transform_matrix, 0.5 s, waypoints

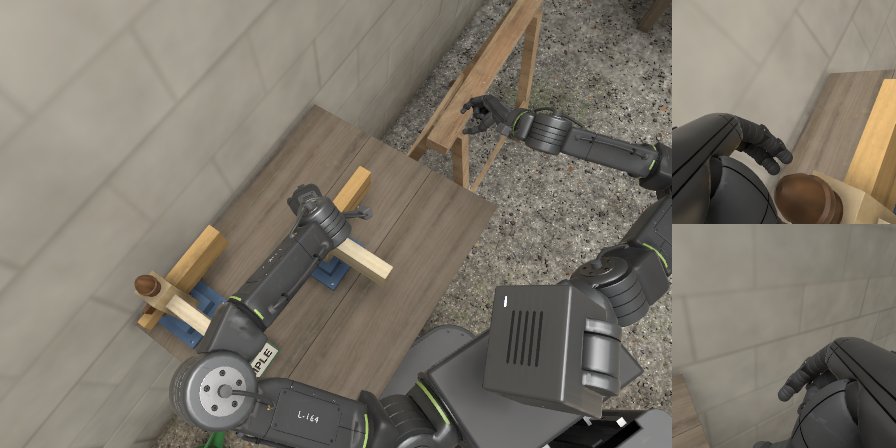R 522 -291 236, 42 49 -77, 85 -51 14, 23, tips 12 15 104, 13 64 105, 6 37 62, -8 33 55, -18 33 50. L 496 117 282, 1 1 -100, -99 13 -1, 54, tips 12 -6 105, 20 -73 105, 5 -73 105, -8 -33 56, -18 -32 50. Base. Camera 142 232 1147, 33 -15 -93, -53 -85 -6
right matrix: 0.323 0.850 0.415 0.522 0.708 -0.508 0.490 -0.291 0.628 0.135 -0.766 0.236; gripper: 0.023; thumb: 0.012 0.015 0.104; index: 0.013 0.064 0.105; middle: 0.006 0.037 0.062; ring: -0.008 0.033 0.055; little: -0.018 0.033 0.050
left matrix: -0.130 -0.991 0.010 0.496 -0.991 0.130 0.008 0.117 -0.010 -0.009 -1.000 0.282; gripper: 0.054; thumb: 0.012 -0.006 0.105; index: 0.020 -0.073 0.105; middle: 0.005 -0.073 0.105; ring: -0.008 -0.033 0.056; little: -0.018 -0.032 0.050
base: 0.000 0.000 0.000

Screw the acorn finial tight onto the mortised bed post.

right matrix: 0.323 0.850 0.415 0.522 0.708 -0.508 0.490 -0.291 0.628 0.136 -0.766 0.236; thumb: 0.012 0.015 0.105; little: -0.018 0.033 0.049
left matrix: -0.131 -0.991 0.011 0.436 -0.991 0.131 0.008 0.130 -0.010 -0.009 -1.000 0.340; thumb: 0.013 -0.006 0.105; little: -0.017 -0.032 0.050
